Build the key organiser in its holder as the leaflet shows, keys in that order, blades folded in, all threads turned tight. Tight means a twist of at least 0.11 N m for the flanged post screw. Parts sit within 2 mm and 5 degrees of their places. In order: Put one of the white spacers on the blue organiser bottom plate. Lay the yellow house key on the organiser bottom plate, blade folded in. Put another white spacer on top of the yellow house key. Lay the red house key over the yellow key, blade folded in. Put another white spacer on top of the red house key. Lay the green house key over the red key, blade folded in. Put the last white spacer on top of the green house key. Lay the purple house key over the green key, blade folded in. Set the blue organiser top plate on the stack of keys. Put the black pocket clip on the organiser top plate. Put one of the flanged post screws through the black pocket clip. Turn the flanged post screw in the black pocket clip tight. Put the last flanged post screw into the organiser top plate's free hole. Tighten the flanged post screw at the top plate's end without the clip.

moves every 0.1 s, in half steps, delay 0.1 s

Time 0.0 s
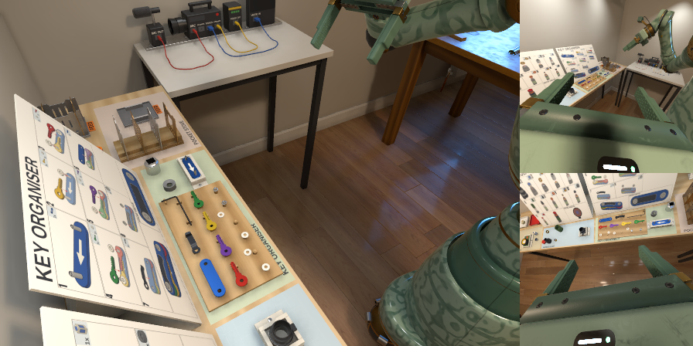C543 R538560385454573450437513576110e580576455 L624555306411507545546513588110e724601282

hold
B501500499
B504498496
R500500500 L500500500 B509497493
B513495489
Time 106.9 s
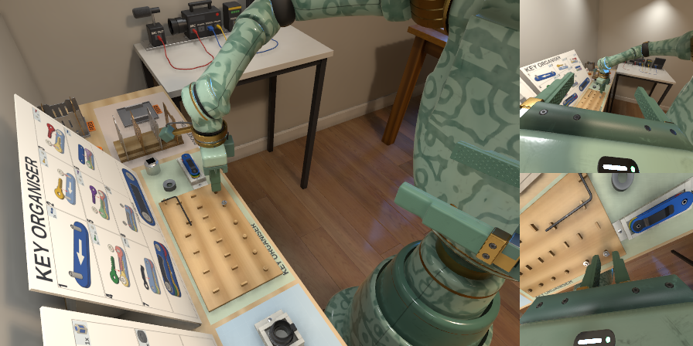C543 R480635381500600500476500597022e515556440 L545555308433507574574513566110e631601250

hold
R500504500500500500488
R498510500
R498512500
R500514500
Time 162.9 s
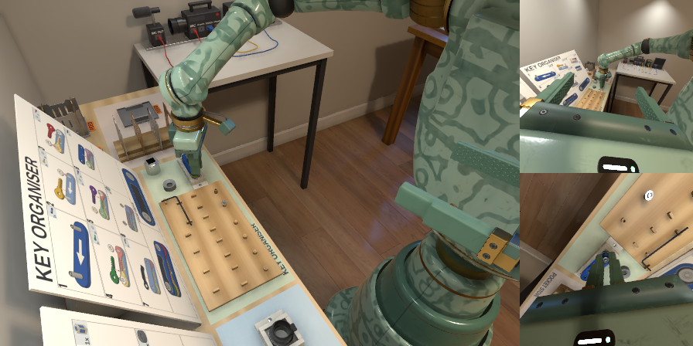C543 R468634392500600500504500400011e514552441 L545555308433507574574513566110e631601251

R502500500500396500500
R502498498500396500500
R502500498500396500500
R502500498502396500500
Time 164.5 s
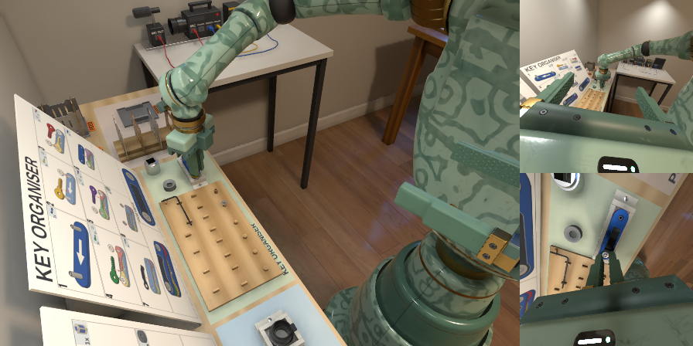C543 R468635392500600500543500590011e515555442 L545555308433507574574513566110e631601250

hold
R500504502
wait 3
R500500500
R500498500
R496498502
R492498505
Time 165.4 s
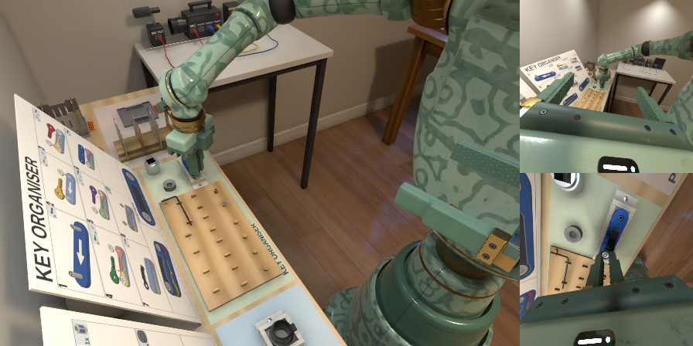C543 R468635392500600500544500590011e515555442 L545555308433507574574513566110e631601250

hold
hold
R500498502500500500489
hold
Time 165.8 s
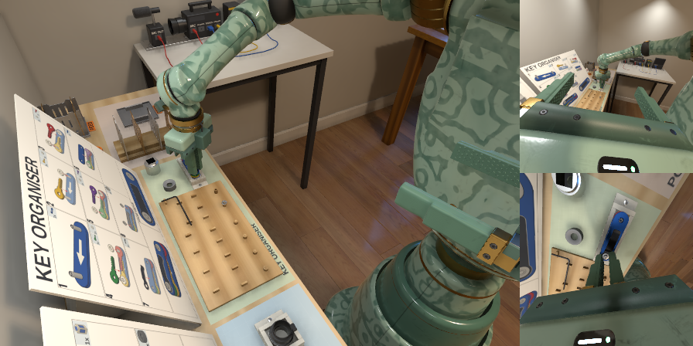C543 R467635393500600500544500590008e515555441 L545555308433507574574513566110e631601250

R500500500
hold
R500500500
hold
R500500500500506500500
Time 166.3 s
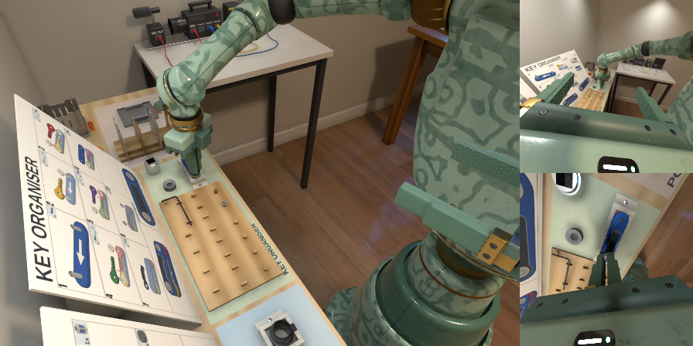C543 R467635393500600500544500590006e515555441 L545555308433507574574513566110e631601250

R500500500500536500500
R500500502500568500500
R500500502500582500500
R502500502500584500500e496492498
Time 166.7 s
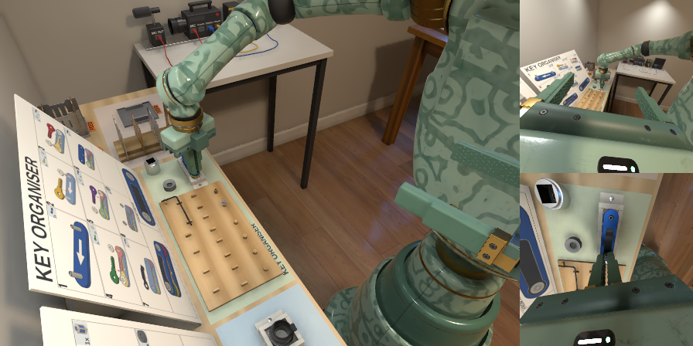C543 R467635392500600500572500570006e515555441 L545555308433507574574513566110e631601250

R502500500500586500500
R500500500500586500500
R502500500500584500500
R502500500500586500500
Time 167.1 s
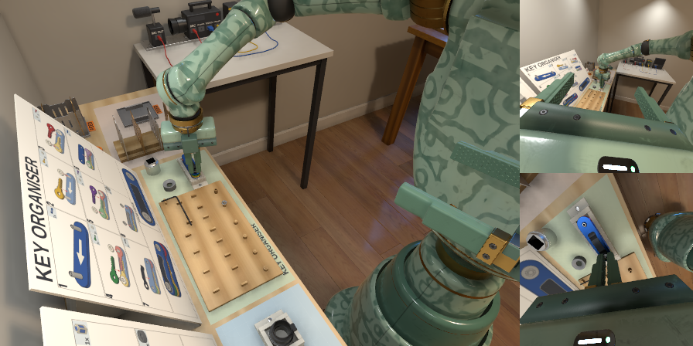C543 R467635392500600500599500512006e514554441 L545555308433507574574513566110e631601250

R502500500500586500500
R502500502500586500500
R502500502500584500500
R502500502500586498500
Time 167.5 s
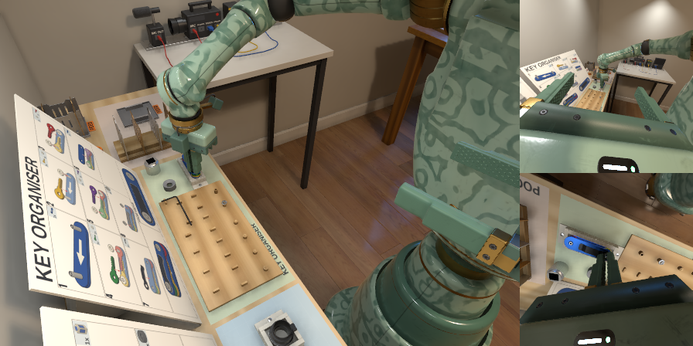C543 R467635392499600500587501450006e514553441 L545555308433507574574513566110e631601250

R502502502498586498500
R504502500498578500510e498492500
R504502500500550500507
R504502500500518498500
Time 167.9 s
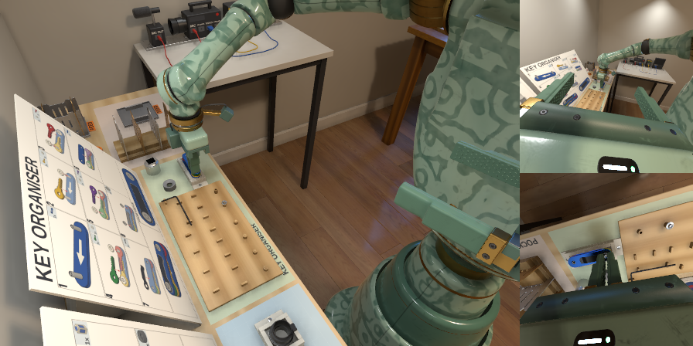C543 R467635393499600500544500410006e514552441 L545555308433507574574513566110e631601250

hold
hold
hold
hold
hold
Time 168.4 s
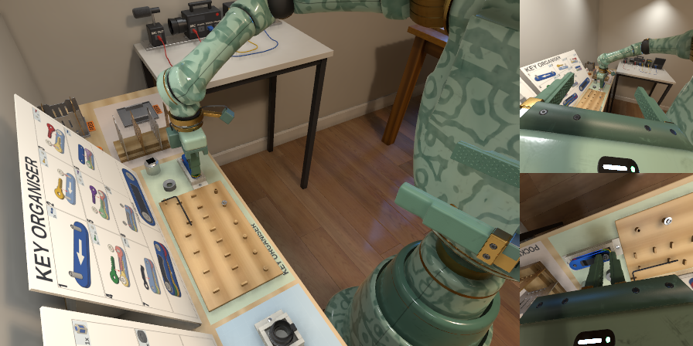C543 R467635392500600500541500409013e514552441 L545555308433507574574513566110e631601250

hold
R502502500500500500503
R502502500500478500503
R502500502500436500496
R500500502500408500500
R498500500500400500500
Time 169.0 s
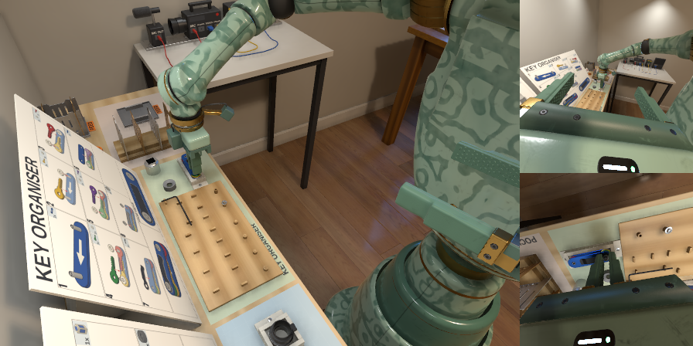C543 R467635392500600500559500419011e514552441 L545555308433507574574513566110e631601250

R500500500502400500500
R500500500502400500500
R500498500500402500500
R500500500500402500500
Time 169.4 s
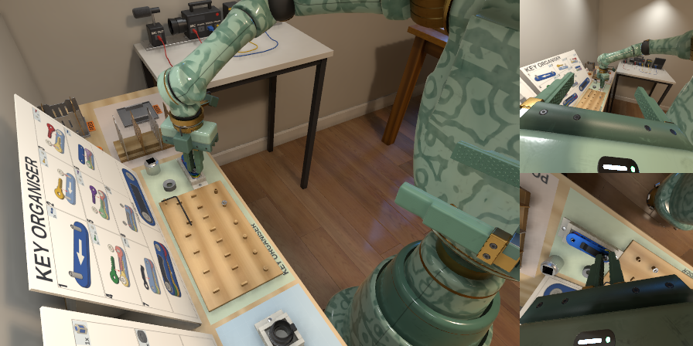C543 R467635393500600500598500482011e514554441 L545555308433507574574513566110e631601250

R500500500500402500500
R500498500500400500500e498498498
R502500500500400500500
R500500500500402500500
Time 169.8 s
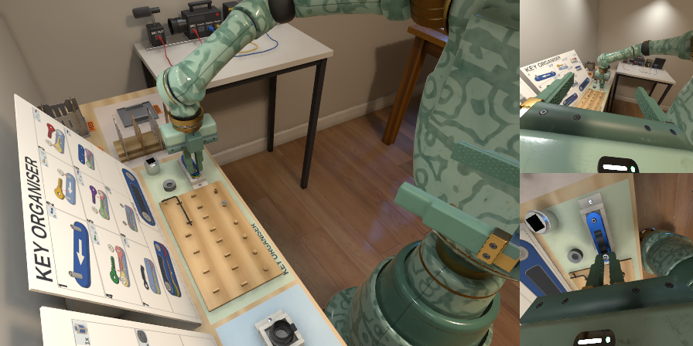C543 R467635393500600500584500554011e515554441 L545555308433507574574513566110e631601250

R500500500500424500500
R500500500502462500500
hold
hold
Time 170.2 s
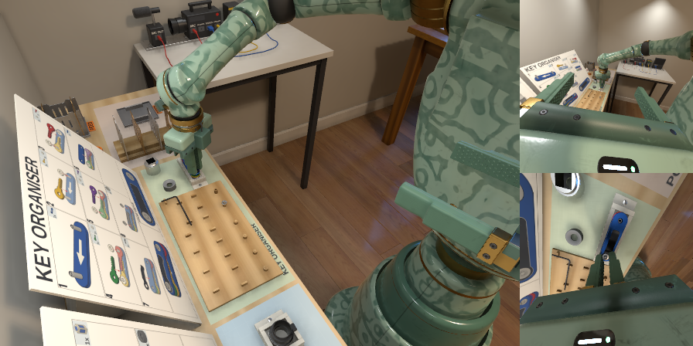C543 R467635393500600500544499590011e515555441 L545555308433507574574513566110e631601250

R500500500498500500500
R500500500498500500489
hold
R500500500
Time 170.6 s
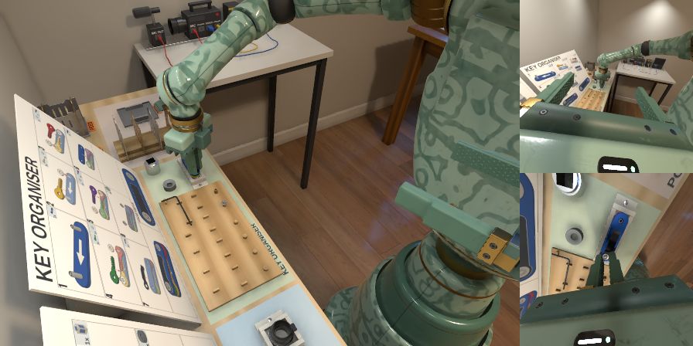C543 R467635393501600500544500590009e515555441 L545555308433507574574513566110e631601250

hold
hold
hold
R500500500500520500500
R500500500500554500500
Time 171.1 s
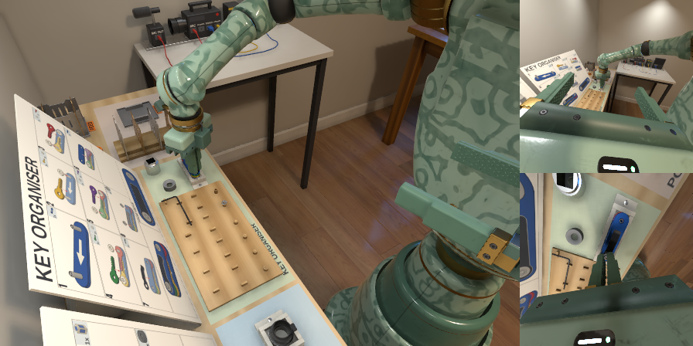C543 R467635393500600500544500590005e515555441 L545555308433507574574513566110e631601250

R500500500500578500500
R502500502500584500500
R502500502500586500500
R500502502500586500500
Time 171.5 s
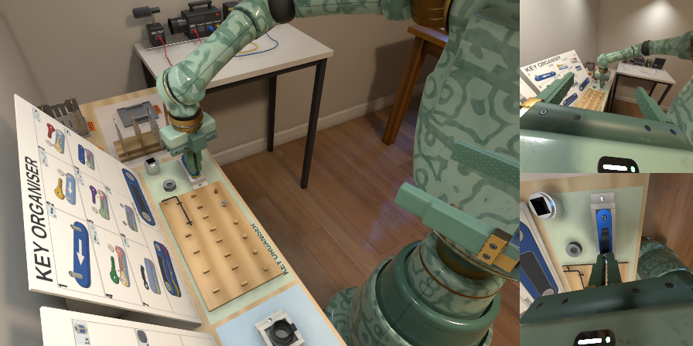C543 R467635392500600500582500557005e515554441 L545555308433507574574513566110e631601250

R502502500500586500500
R502502500500586500500e496492498
R502502500500586498500
R502502502500586498500
